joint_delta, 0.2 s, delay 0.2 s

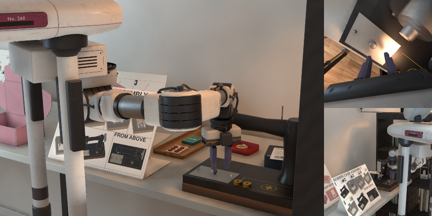R joints 86 98 -92 129 95 -83 -33, 587 -138 946, 0 0 -100, 97 -25 0, 33. Torso joints 680. Base. Camera -306 -1258 1505, 50 82 -26, 85 -52 0

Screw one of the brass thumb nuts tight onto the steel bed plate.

R550482503433496485007504 B500500500
